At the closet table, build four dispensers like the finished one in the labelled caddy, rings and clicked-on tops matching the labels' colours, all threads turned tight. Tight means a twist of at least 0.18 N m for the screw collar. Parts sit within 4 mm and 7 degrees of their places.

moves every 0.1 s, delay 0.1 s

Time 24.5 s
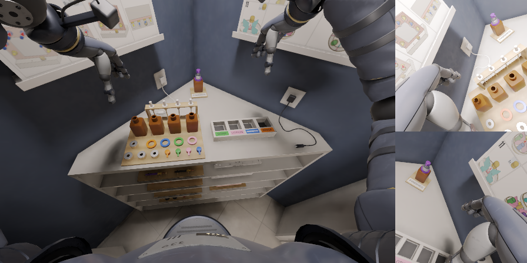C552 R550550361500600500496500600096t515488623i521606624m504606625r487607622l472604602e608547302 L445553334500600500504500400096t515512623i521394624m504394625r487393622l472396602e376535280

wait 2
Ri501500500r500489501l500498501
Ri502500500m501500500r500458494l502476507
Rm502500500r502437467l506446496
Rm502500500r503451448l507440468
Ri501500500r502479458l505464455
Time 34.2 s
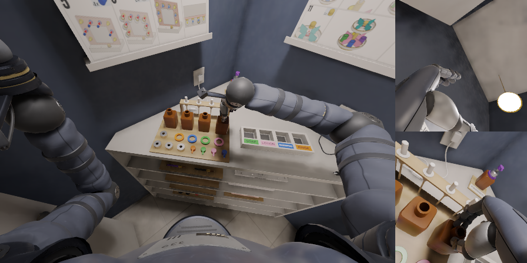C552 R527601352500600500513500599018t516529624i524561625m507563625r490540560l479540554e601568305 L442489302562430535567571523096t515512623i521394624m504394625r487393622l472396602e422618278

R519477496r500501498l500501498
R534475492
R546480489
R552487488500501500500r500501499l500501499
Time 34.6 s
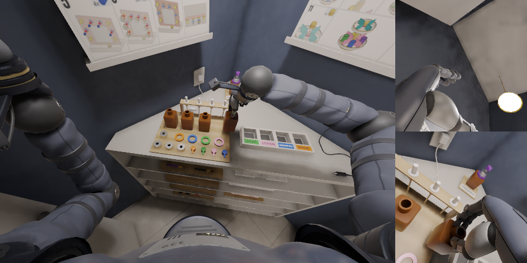C552 R540592350500600500513500599018t516529624i524561625m507563625r490541558l479541552e611562298 L442489302562430535567571523096t515512623i521394624m504394625r487393622l472396602e423618278

R555493488
R554496488
R554499487r499501499
R554500487
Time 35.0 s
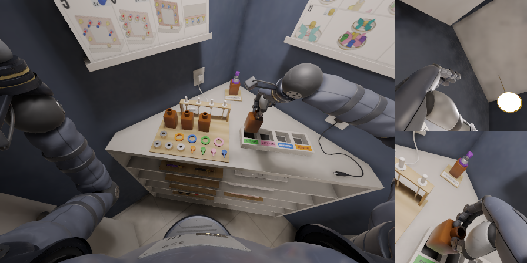C552 R563590344500600500514500599018t516529624i524561625m507563625r490542557l478542551e628559278 L442489302562430535567571523096t515512623i521394624m504394625r487393622l472396602e422618278

R555500487
R554500488
R554500488
R554501488t501511497i499495498m499493497r500501499
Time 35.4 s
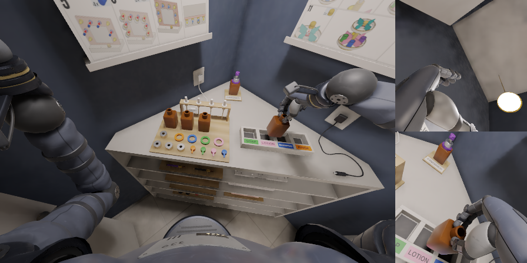C552 R587590339500600500514500599018t516529624i524561625m507563625r490542556l478542551e636553254 L442489302562430535567571523096t515512623i521394624m504394625r487393622l472396602e422618278

R553502488500501500500t501512497
R548503489t501514497i499494499m499492497
R535505492i499495499
R522507495m500492497
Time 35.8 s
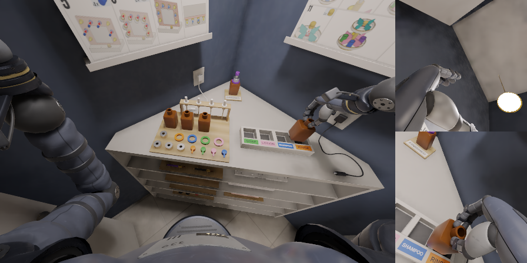C552 R606592334500600500515500599017t516530624i524561625m506563625r490543556l478542551e638546237 L442489302562430535567571523096t515512623i521394624m504394625r487393622l472396602e422618278

R510505498
hold
hold
hold
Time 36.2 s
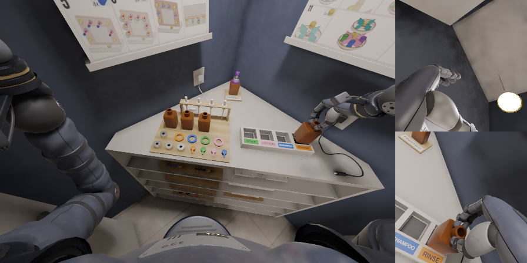C552 R609593334500600500515500599017t516530624i524561625m506563625r490543556l478542551e638545235 L442489302562430535567571523096t515512623i521394624m504394625r487393622l472396602e422618278

hold
R500500500
R500502501501498500500
R501504503501496500500
R501504502501497500500
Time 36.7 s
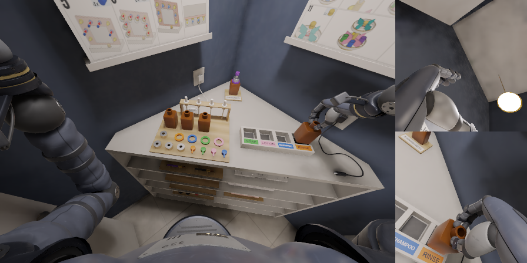C552 R609594334500600501513499599017t516530624i524561625m506563625r490543556l478542551e638545235 L442489302562430535567571523096t515512623i521394624m504394625r487393622l472396602e422618278

R500505501
R500506500500499500500
R500506500500499500500
R500505500
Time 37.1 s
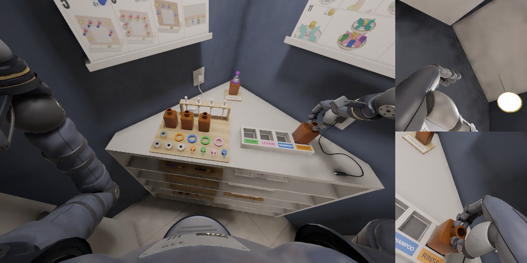C552 R609596335500600501510499599017t516530624i524561625m506563625r490543556l478542551e638545235 L442489302562430535567571523096t515512623i521394624m504394625r487393622l472396602e422618278

R500505500
R500506500
R500506500
R500505500
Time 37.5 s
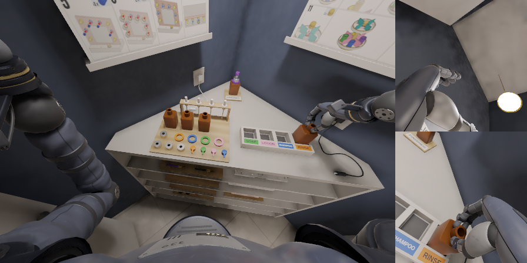C552 R609599335500600501510499599017t516530624i524561625m506563625r490543556l478542551e638545235 L442489302562430535567571523096t515512623i521394624m504394625r487393622l472396602e422618278

R499505500
R499505500
R500506500
R500506500
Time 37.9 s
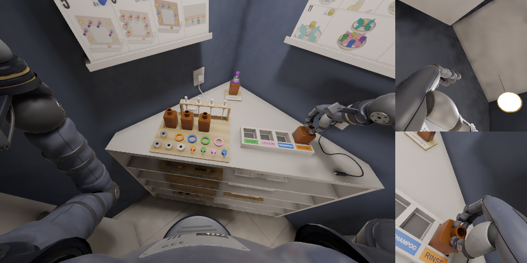C552 R609601335500600501510499599017t516530624i524561625m506563625r490543556l478542551e638545235 L442489302562430535567571523096t515512623i521394624m504394625r487393622l472396602e422618278

R500505500
Rt500510497i499496499m500493498
Rt500509497i499497499m500494498
Rt500510497i499496499m500493497
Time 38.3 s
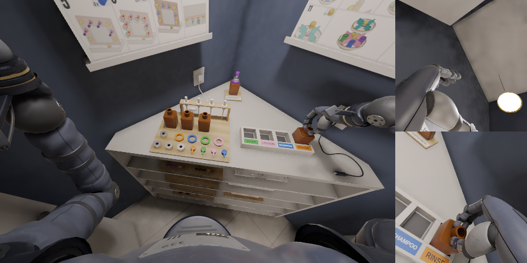C552 R609603335500600501510499599017t516530624i524561625m506563625r490543556l478542551e638545236 L442489302562430535567571523096t515512623i521394624m504394625r487393622l472396602e422618278

hold
R500501500t500507498i500497499m500496498
Rt500502500i500499500m500499500
R500502500t500499500i500501500m500501500
Rt500498500i500503500m500503500
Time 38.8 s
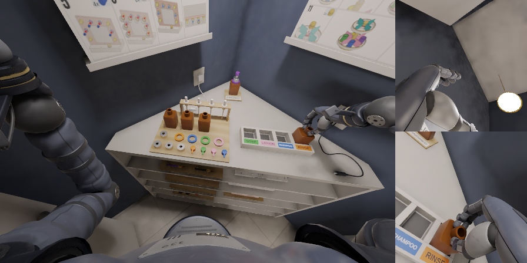C552 R609603335500600501510499599019t515528624i524561625m506564625r490543556l478542551e638545236 L442489302562430535567571523096t515512623i521394624m504394625r487393622l472396602e422618278

Rt500497500i500504500m500504500
Rt500495500i500507500m500506500r500500501l500500501
Rt500493500i500510500m500508500r500498504
Rt500495500r500499503l501498505
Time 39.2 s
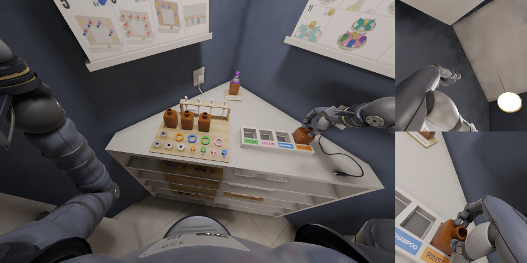C552 R609603335500600501510499599032t515523624i524569625m506570625r490542557l478542552e638545236 L442489302562430535567571523096t515512623i521394624m504394625r487393622l472396602e422618278

Rm500503500r500498506l500499503
R500497500r500499505l501497504
R500490500r500500504l501498503
R497482500r500500502
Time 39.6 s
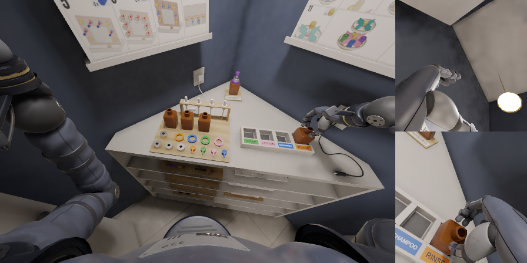C552 R609601335500600501510499599038t515520624i524573625m506573625r490540564l479538557e638545235 L442489302562430535567571523096t515512623i521394624m504394625r487393622l472396602e422618278

R489478502r500500502l500500502
R477479505t500498500i500502500m500501500
R461485508500501500500l500501501
R450491511t500499500i500501500m500501500r500500501
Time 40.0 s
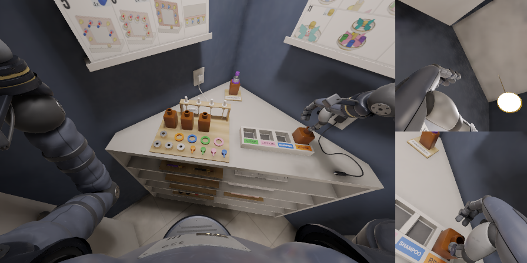C552 R600593337500600501511499599040t515519624i524575625m506574625r490540565l478538559e638548242 L442489302562430535567571523096t515512623i521394624m504394625r487393622l472396602e422618278

R445496512
R445499512499501500500
R445500511e485517556
R445500511500501500500
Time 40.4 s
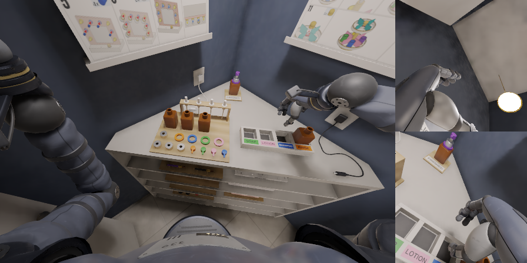C552 R576592342500600500512500599041t515519624i524575625m506575625r490540566l479539559e634557264 L442489302562430535567571523096t515512623i521394624m504394625r487393622l472396602e422618278

R445500511500501500500
R444501511500501500500
R445501512500501500500
R445501512500501500500
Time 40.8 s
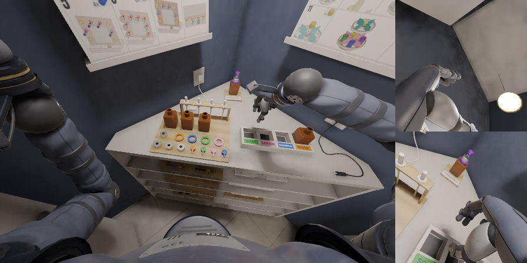C552 R553593347500600501514499599041t515519624i524575625m506575625r490540566l479539559e621563287 L442489302562430535567571523096t515512623i521394624m504394625r487393622l472396602e422618278

R445500511500501500500
R445500511
R445501511500501500500
R445501511e452496533
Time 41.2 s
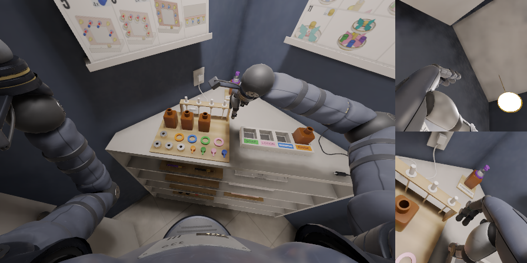C552 R529593352500600500515500599041t515519624i524575625m506575625r490540566l479539559e601565306 L442489302562430535567571523096t515512623i521394624m504394625r487393622l472396602e423618278

R447502510500501500500e455487528
R454503509e460490521
R467506506e470498513
R481507504
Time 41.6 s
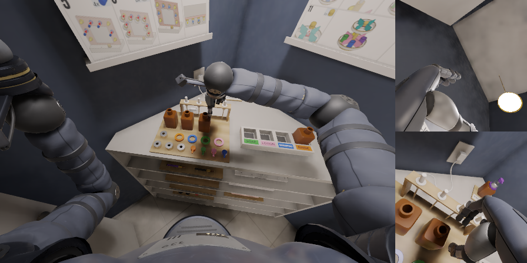C552 R510594355501600500516500599041t515519624i524575625m506575625r490540566l479539559e584561315 L442489302562430535567571523096t515512623i521394624m504394625r487393622l472396602e423618278

R492504502
R498501500500500501500
hold
hold
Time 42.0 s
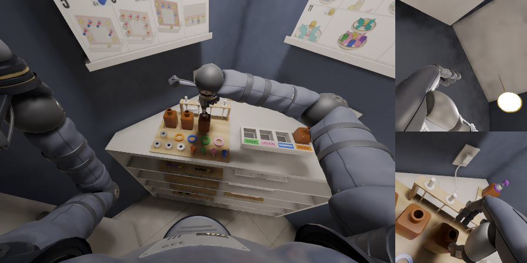C552 R508595356500600500516500599041t515519624i524575625m506575625r490540566l479539559e582562316 L442489302562430535567571523096t515512623i521394624m504394625r487393622l472396602e422617278

R501504500t500505500i500495500m500495500
R501508500
R500512500t500505500i500495500m500495500
R500514500t500504500i500495500m500495500
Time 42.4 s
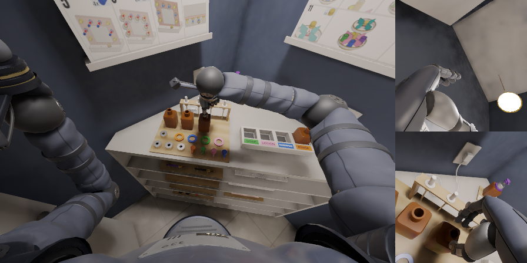C552 R508598356500600500516500599031t515524624i524570625m506570625r490540566l479539559e582563316 L442489302562430535567571523096t515512623i521394624m504394625r487393622l472396602e422618278

R500513500t500504500i500495500m500495500
R500511500t500504500i500495500m500495500
Rt500504500i500495500m500495500
Rt500504500i500495500m500495500
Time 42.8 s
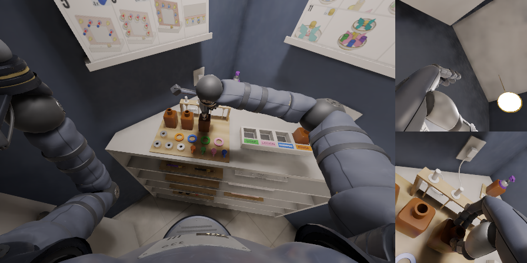C552 R508603356500600500516500599021t515528624i524564626m506564625r490540566l479539559e583565315 L442489302562430535567571523096t515512623i521394624m504394625r487393622l472396602e422618278

Rt499500500i500499500m500499500
R500500500t500506498i499498499m500498499r500500499
Rt501512496i499496498m500496497r500500497l501500498
Rt502515496i499494498m500494497
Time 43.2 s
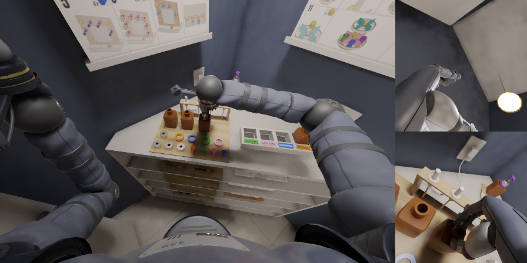C552 R508603356500600500516500599019t515529624i524563625m506563625r490540565l479539559e583565315 L442489302562430535567571523096t515512623i521394624m504394625r487393622l472396602e422618278

Ri499493498r500500497l501500497
Rt501513497m500493498r500500497
R500499500r500500497l501500498
R501493500r500500497l500500498
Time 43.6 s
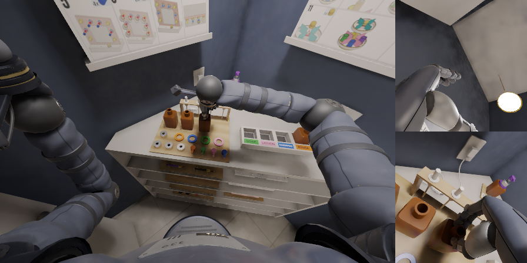C552 R508603356500600500516500599018t515530624i524562625m506562625r490540561l479539556e583565315 L442489302562430535567571523096t515512623i521394624m504394625r487393622l472396602e422618278

R504485499
R515478496r500501497l500500498
R528476493
R541480491r500501498l500501498
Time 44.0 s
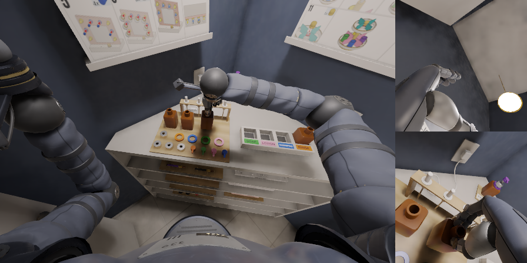C552 R514595355500600500516500599018t515530624i524562625m506562625r490541558l479539553e589561314 L442489302562430535567571523096t515512623i521394624m504394625r487393622l472396602e423618278

R548486489
R550492488
R550495488r499501499l500501499
R550498489500501500500
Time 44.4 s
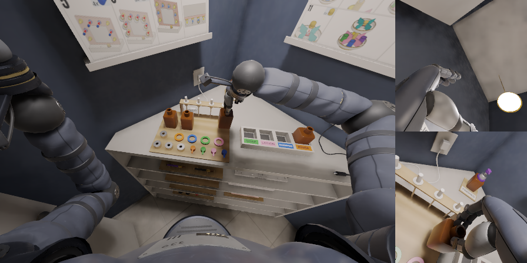C552 R535591350500600500516500599018t515530624i524562625m506562625r490541557l478540552e607559302 L442489302562430535567571523096t515512623i521394624m504394625r487393622l472396602e422618278

R551499489
R551500488t502513496r500501499l500501500
R550500488
R550501488
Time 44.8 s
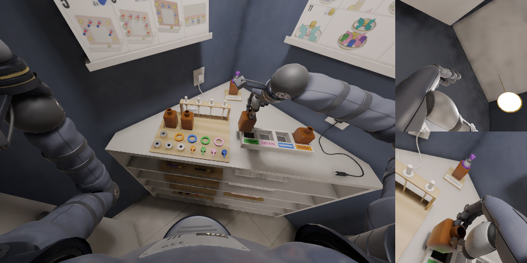C552 R557590345499600501517499599018t515530624i524562625m506562625r490543556l478542551e624557284 L442489302562430535567571523096t515512623i521394624m504394625r487393622l472396602e422617278

R550500489
R550500489
R550501489
R548502489
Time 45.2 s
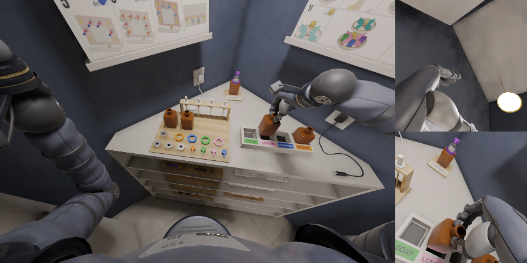C552 R578591340500600500517500599018t516530624i524562625m506562625r490543556l478542551e634554262 L442489302562430535567571523096t515512623i521394624m504394625r487393622l472396602e422617278

R544503490
R532505493
R519507496
R508505499
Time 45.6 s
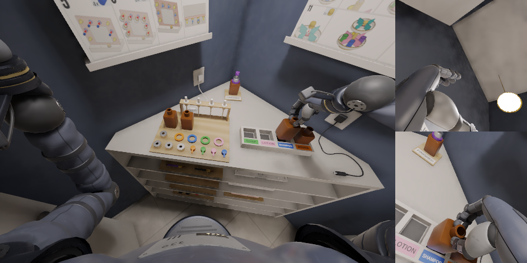C552 R592593337499600500517500599018t516530624i524562625m506562625r490543556l478542551e637551248 L442489302562430535567571523096t515512623i521394624m504394625r487393622l472396602e422618278

R502501500500501499500
hold
hold
hold
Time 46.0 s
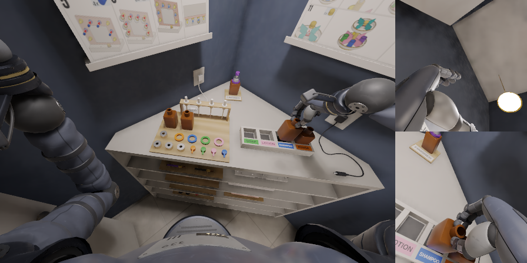C552 R593593337500600500518500598018t516530624i524562625m506562625r490543556l478542551e637551247 L442489302562430535567571523096t515512623i521394624m504394625r487393622l472396602e422617278

hold
R500501500500501500500
R499502500500503500500
R499503500501504500500
R499504500501504500500
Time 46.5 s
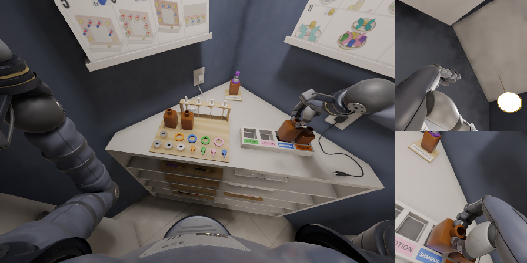C552 R593594337500600501521499598018t516530624i524562625m506562625r490543556l478542551e637551248 L442489302562430535567571523096t515512623i521394624m504394625r487393622l472396602e422618278

R500505500501504499500
R499506500
R499506500500501500500
R500505500
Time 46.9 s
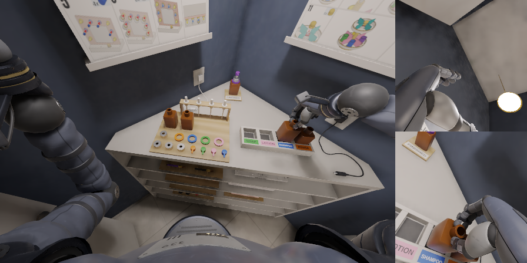C552 R593596337501600502525498597018t516530624i524562625m506562625r490543556l478542551e637551249 L442489302562430535567571523096t515512623i521394624m504394625r487393622l472396602e422618278

R500506500
R500506500
R500506500
R500505500
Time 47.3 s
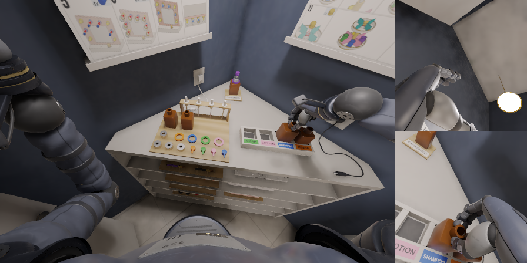C552 R593599337501600502525498597018t516530624i524562625m506562625r490543556l478542551e637552249 L442489302562430535567571523096t515512623i521394624m504394625r487393622l472396602e422618278

R500505500
R500505499
R500506499
R500506500
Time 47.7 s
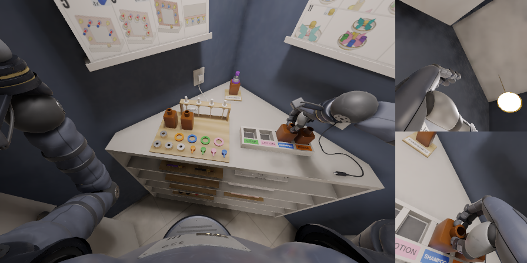C552 R593601337501600502525498597018t516530624i524562625m506562625r490543556l478542551e637552249 L442489302562430535567571523096t515512623i521394624m504394625r487393622l472396602e422618278

R500505500
hold
hold
Rt502512497i499494498m499493497
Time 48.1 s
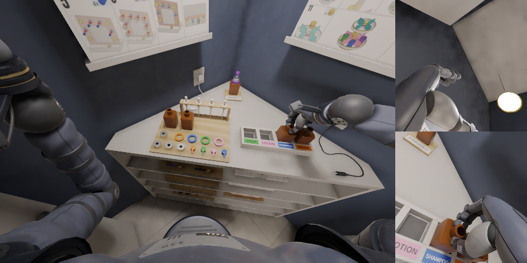C552 R593603337501600502525498597017t516530624i524562625m506562625r490543556l478542551e637552249 L442489302562430535567571523096t515512623i521394624m504394625r487393622l472396602e422618278

R500501500t501506498i499497499m500497498
Rt500499500i500501500m501500500
R500501500t500498500i500502500m500502500
Rt500498500i500503500m500503500
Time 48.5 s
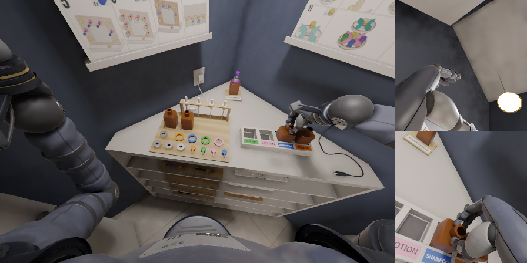C552 R593603337501600502525498597021t515528624i524564625m507564625r490543556l478542551e637552249 L442489302562430535567571523096t515512623i521394624m504394625r487393622l472396602e422618278

Rt500497500i500504500m500504500
Rt500492500i500508500m500509500r500499502l500499502
Rt500494500r500499504l501498503
Rr500497505l501498506
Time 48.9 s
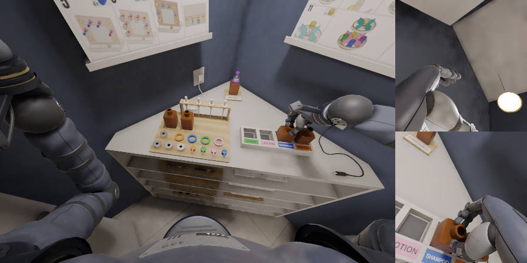C552 R593603337501600502525498597035t515522624i524571625m506572625r490542558l478541553e637552249 L442489302562430535567571523096t515512623i521394624m504394625r487393622l472396602e422618278

R499499500r500499506l500500504
R500493500l500500503
R499485500r500501503
R494479501r500500502l501500501
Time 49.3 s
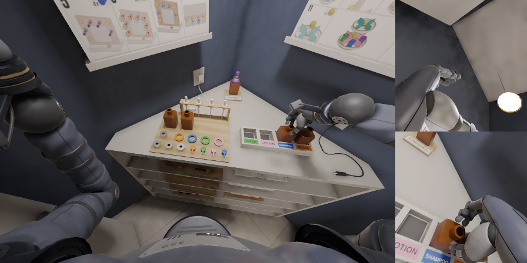C552 R593600337501600502525498597037t515521624i524573625m506573625r490541564l478540558e637552249 L442489302562430535567571523096t515512623i521394624m504394625r487393622l472396602e422617278

R486477502t500498500i500502500m500501500r500500502l501500501
R471482506500499500500
R458488509m500501500l500499501
R450493512500498500500e485510551
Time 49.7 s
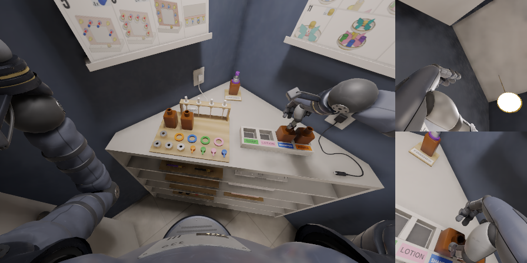C552 R581593339501600502524498597040t515519624i524575625m506574625r490541566l479540559e635554260 L442489302562430535567571523096t515512623i521394624m504394625r487393622l472396602e422618278

R448497512499498500500
R448499511499498500500
R448501510500498500500
R448501510500498500500
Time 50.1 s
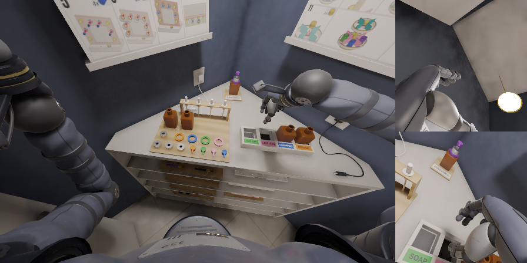C552 R559592344501600501521499598041t515519624i524575625m506575625r490541566l478539559e625559283 L442489302562430535567571523096t515512623i521394624m504394625r487393622l472396602e422617278

R448501510500498500500
R448501511500498500500
R448501511500498500500
R448500510500498501500
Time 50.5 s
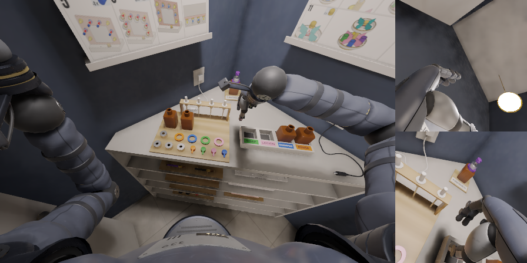C552 R537592349501600501519499598041t515519624i524575625m506575625r490541566l478539559e608561301 L442489302562430535567571523096t515512623i521394624m504394625r487393622l472396602e422617278

R448500510500498501500
R448501510
R448500511500498500500
R448500511500498500500e454487521
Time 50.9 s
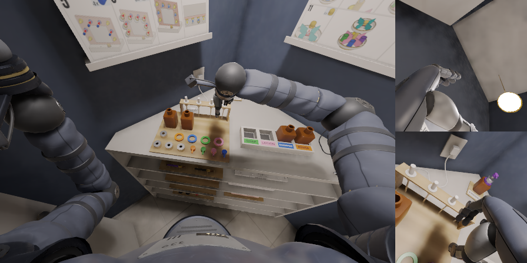C552 R514592353500600500516500599041t515519624i524575625m506575625r490541566l478539559e588561314 L442489302562430535567571523096t515512623i521394624m504394625r487393622l472396602e422617278

R449501510500498501500e455487517
R451501510500498501500e457492513
R456503509e460499509
R467505507
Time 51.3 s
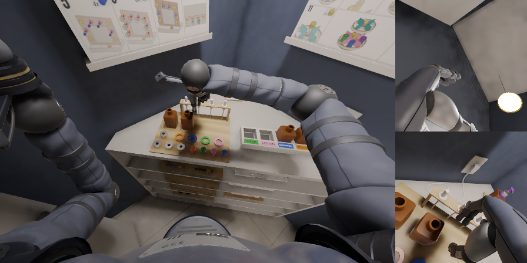C552 R494594358500600499514501599041t515519624i524575625m506575625r490541566l478539559e569557320 L442489302562430535567571523096t515512623i521394624m504394625r487393622l472396602e423618278

R480508503500499500500
R492505501
hold
R501500500501500501500
